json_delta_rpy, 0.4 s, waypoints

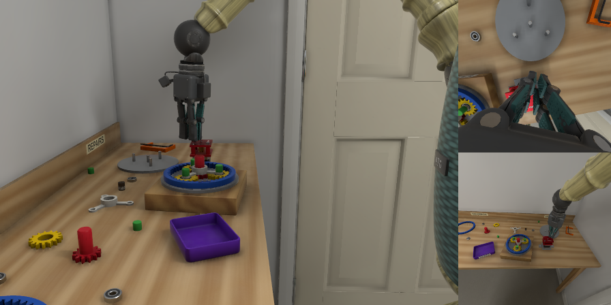R 704 -294 92, 5 -1 -100, -32 -95 0, 7. Camera 392 642 295, 21 -94 -25, -98 -22 0

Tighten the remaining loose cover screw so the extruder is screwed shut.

{"arm": {"position": {"x": -9.2, "y": -9.6, "z": -0.4}, "rotation": {"roll": -0.2, "pitch": 0.0, "yaw": -53.9}, "grip": 0.00}}
